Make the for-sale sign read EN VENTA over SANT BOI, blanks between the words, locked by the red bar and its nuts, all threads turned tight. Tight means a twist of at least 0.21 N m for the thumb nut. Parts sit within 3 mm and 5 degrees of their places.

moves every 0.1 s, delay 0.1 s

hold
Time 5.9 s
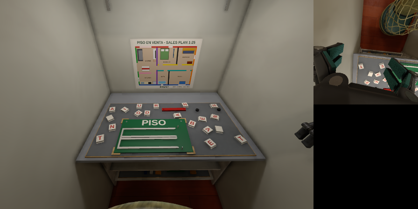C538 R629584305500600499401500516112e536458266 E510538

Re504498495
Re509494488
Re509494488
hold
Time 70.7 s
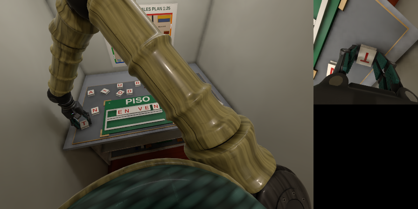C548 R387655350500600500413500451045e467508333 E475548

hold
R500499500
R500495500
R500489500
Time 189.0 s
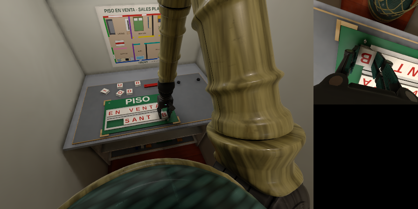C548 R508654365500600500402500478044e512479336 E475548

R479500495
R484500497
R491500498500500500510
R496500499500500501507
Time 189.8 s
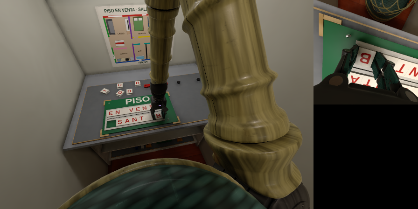C548 R501654364500600500402500478051e508479334 E475548

R500494500
R499488500
R497482501501501499500
R493480504501502499506
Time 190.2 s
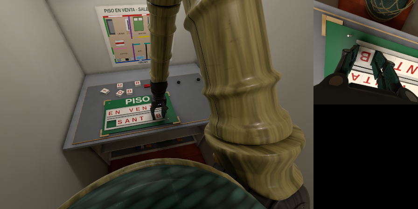C548 R500649364500600500402500479051e507476330 E475548

R483482512500504500500
R473487521500507500500
R462493530500511500500e466509491
R452498536500513500500e459517495
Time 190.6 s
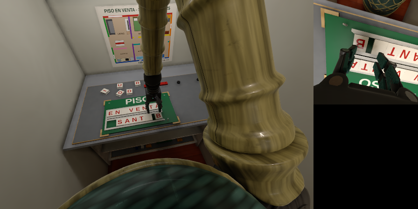C548 R489644372500600500401500489057e498475323 E475548

R447500539500514500500e457522497
R447500540500514501500e458525498
R447499541500514501500e469524505
R447500541501514500500e485522516
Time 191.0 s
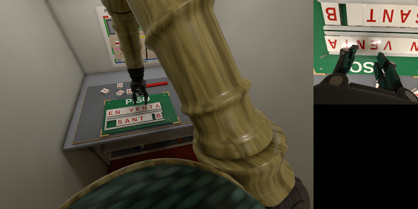C548 R466644389500600499400500510057e481486323 E475548

R447502541501515500500e493524522
R447505541501515501500e493527525
R448509540501514501500e492532527
R450512538501513501500e493534528
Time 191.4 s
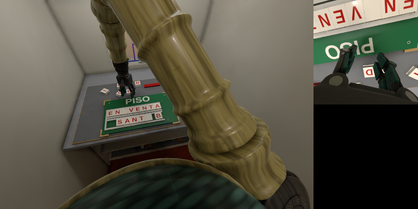C548 R443646406501600499405501531057e476498333 E475548

R459515532501511501500e493534525
R469514526501509501500e491530518
R481511516501506501500e492521510
R490508508e495512505
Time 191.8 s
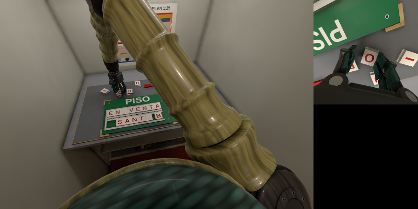C548 R429651417501600499410501544057e472510340 E475548

R497504503e498505502
Re500501501
hold
hold
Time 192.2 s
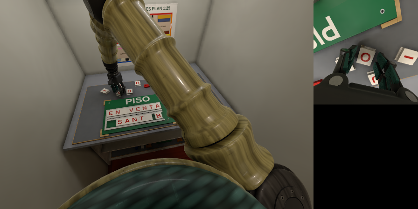C548 R428652418500600500410500544057e472512341 E475548

hold
hold
R501500500
hold
R501500500
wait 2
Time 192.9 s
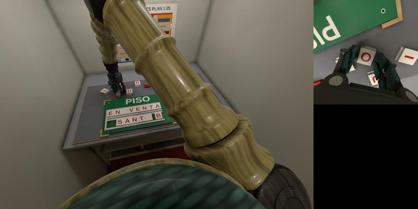C548 R429653418500600500410500544057e472511341 E475548

hold
R499500502500501500493
R498500504
hold
hold
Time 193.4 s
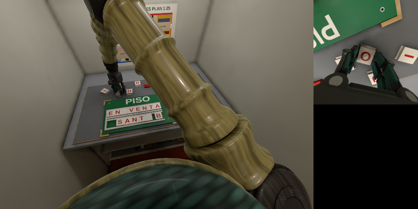C548 R428653419500600500411500545050e472512342 E475548

R500504500
R500509500
R500510500
R500505500500500500490
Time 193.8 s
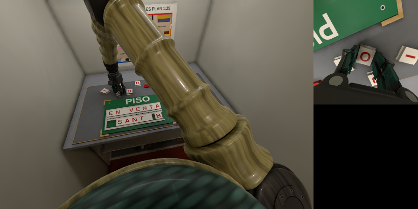C548 R428655419500600500411500545050e471514342 E475548

hold
hold
hold
hold
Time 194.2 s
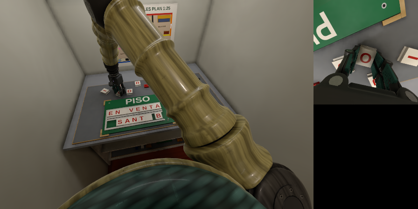C548 R428656419500600500411500545043e471514343 E475548

R500495500
R500488499
R503480498
R507476495500499500500
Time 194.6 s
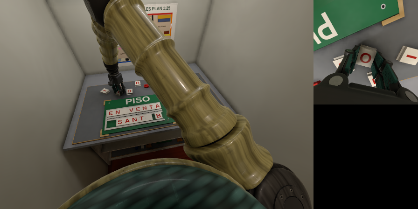C548 R428653419500600500411500545043e472511341 E475548

R518477489500496500500
R529480483500493500500
R542488476499491500500
R551495471499489499500
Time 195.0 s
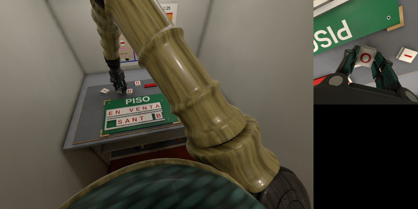C548 R438644414499600501408499538043e480498337 E475548

R556499468499488499500
R558500466500488499500
R559500466500487500500
R558500466499487500500
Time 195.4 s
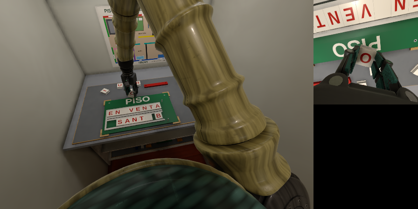C548 R462643400500600501402500521043e496486336 E475548

R558500466499488499500
R558500466499488499500
R558500466499488499500
R558500467499487499500
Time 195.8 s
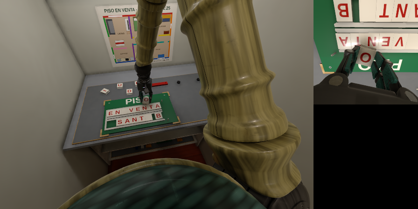C548 R487643386499600501400499502044e514477335 E475548

R557502468499488499500
R553503469500488499500
R545504473500490499500
R535504479500493499500
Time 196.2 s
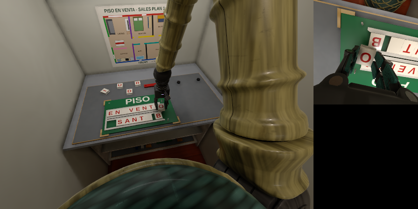C548 R510644372499600501401499484044e529472334 E475548

R522504488499496499500
R510503495499498499500
R504502498500499499500
hold
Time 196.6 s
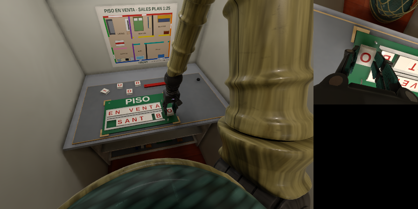C548 R518646367500600500402500479044e532472334 E475548

hold
hold
hold
hold
R499499500
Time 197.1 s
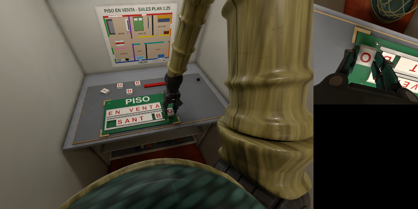C548 R519646367500600500402500478044e531472334 E475548

hold
R499500500
hold
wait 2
R499505500
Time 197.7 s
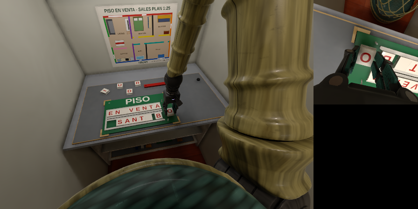C548 R518646367500600500402500478044e531472334 E475548

R498510501
R498513501
R498513500
R498511498
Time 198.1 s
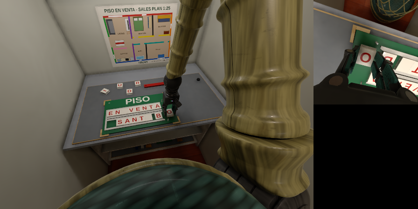C548 R518650368500600500402500479044e529476338 E475548

R497508498
R494505498
R491502498
R487501497
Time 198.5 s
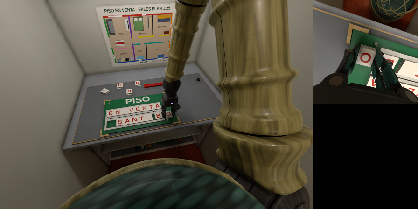C548 R516653367500600500402500479044e526478340 E475548

R484501497
R480501496
R477500495
R477500495
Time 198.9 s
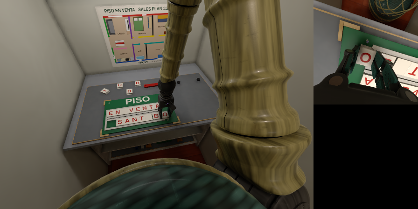C548 R509653366500600500402501479044e519478338 E475548

R479500495
R500501500
hold
hold
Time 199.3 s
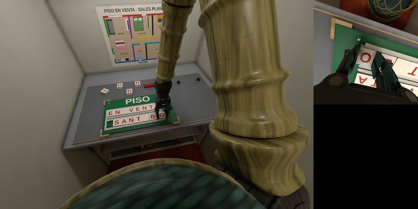C548 R506653365500600500402500478044e518478337 E475548

hold
hold
R506499501
R511499502
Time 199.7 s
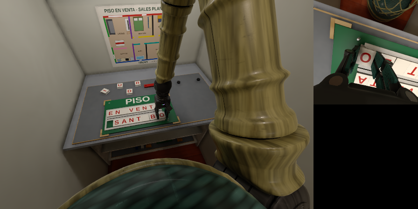C548 R506653365500600500402500478044e519478338 E475548

R513499502
R513500502
R512500503
R512500503
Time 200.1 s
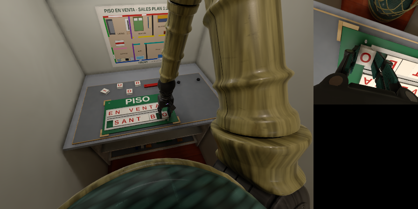C548 R512653366500600500402500479044e524477339 E475548

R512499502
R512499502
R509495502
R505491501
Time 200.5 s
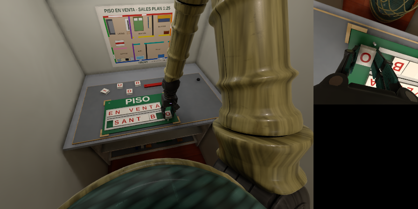C548 R517653367500600500402500478044e528477339 E475548

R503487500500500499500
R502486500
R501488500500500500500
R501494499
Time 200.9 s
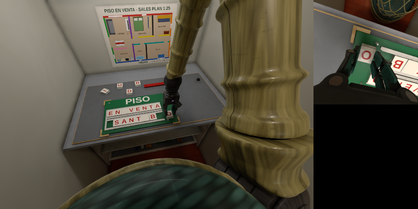C548 R518647368501600500402501478040e530473335 E475548

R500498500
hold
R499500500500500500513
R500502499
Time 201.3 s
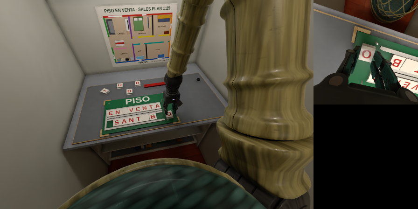C548 R518646368501600500402501478040e531472334 E475548

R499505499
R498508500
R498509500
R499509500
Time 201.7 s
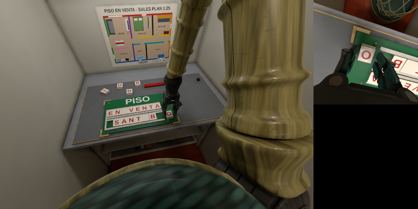C548 R518649368500600500402500478053e529475337 E475548

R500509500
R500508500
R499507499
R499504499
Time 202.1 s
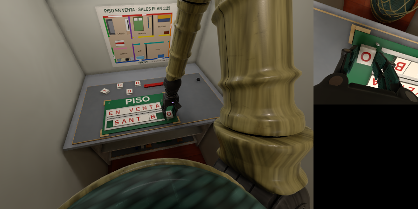C548 R518653368500600500402500478053e528477340 E475548

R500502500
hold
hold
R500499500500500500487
